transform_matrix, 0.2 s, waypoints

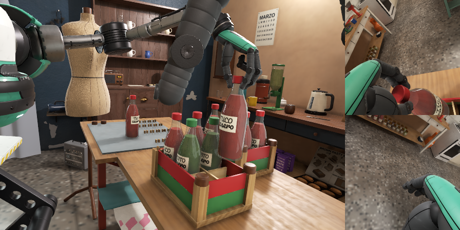R 355 -423 359, -1 1 -100, 94 -35 -1, 96, tips 15 -12 123, 21 106 124, 4 106 125, -13 107 122, -28 104 102. L 597 -30 339, 1 -3 -100, -58 81 -3, 20, tips 16 -30 124, 25 -64 125, 7 -65 125, -10 -43 56, -22 -42 51. Base. Camera 262 -520 368, 31 93 -21, 95 -31 6
right matrix: 0.352 0.936 -0.005 0.355 0.936 -0.352 0.009 -0.423 0.007 -0.008 -1.000 0.359; gripper: 0.096; thumb: 0.015 -0.012 0.123; index: 0.021 0.106 0.124; middle: 0.004 0.106 0.125; ring: -0.013 0.107 0.122; little: -0.028 0.104 0.102
left matrix: -0.815 -0.579 0.013 0.597 -0.579 0.814 -0.030 -0.030 0.007 -0.032 -0.999 0.339; gripper: 0.020; thumb: 0.016 -0.030 0.124; index: 0.025 -0.064 0.125; middle: 0.007 -0.065 0.125; ring: -0.010 -0.043 0.056; little: -0.022 -0.042 0.051
base: 0.000 0.000 0.000

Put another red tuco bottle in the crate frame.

right matrix: 0.352 0.936 -0.005 0.354 0.936 -0.352 0.009 -0.423 0.007 -0.008 -1.000 0.359
left matrix: -0.815 -0.580 0.014 0.596 -0.580 0.814 -0.032 -0.031 0.007 -0.034 -0.999 0.323; gripper: 0.005; thumb: 0.020 -0.059 0.112; index: 0.022 -0.048 0.119; middle: 0.006 -0.051 0.118; ring: -0.011 -0.043 0.056; little: -0.021 -0.041 0.051
